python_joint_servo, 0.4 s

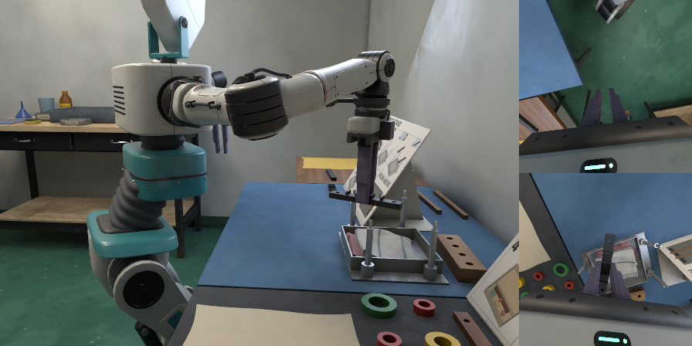R joints 79 94 -66 109 -85 102 -104, 335 -490 947, 0 1 -100, 87 49 0, 21. L joints 127 61 -118 140 -86 89 -54, 332 276 930, 15 20 -97, -79 62 0, 19. Torso joints 308. Base. Camera -233 -1090 1180, 46 86 -23, 88 -47 0
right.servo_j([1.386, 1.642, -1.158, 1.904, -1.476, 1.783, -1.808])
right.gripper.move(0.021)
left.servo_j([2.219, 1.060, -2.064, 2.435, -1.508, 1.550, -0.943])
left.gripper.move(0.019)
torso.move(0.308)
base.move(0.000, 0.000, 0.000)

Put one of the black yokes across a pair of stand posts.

right.servo_j([1.407, 1.599, -1.092, 1.661, -1.538, 1.878, -2.309])
right.gripper.move(0.000)
left.servo_j([2.219, 1.060, -2.064, 2.435, -1.507, 1.551, -0.942])
